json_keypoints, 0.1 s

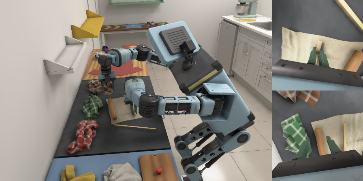R 647 -162 912, 0 -2 -100, -98 -18 0, 58. L 483 4 820, -2 9 -100, 98 19 0, 11. Base. Camera 517 1195 1600, -4 -88 -46, -100 7 -4
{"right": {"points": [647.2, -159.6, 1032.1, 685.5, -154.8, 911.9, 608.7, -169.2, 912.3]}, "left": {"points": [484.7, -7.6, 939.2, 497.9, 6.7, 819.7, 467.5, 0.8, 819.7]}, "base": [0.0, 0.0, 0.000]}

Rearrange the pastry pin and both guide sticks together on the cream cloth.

{"right": {"points": [647.1, -159.6, 1032.2, 685.4, -154.8, 912.0, 608.6, -169.3, 912.4]}, "left": {"points": [483.7, -8.5, 936.5, 495.0, 5.4, 817.0, 468.3, 0.2, 817.0]}, "base": [0.1, 0.1, 0.000]}
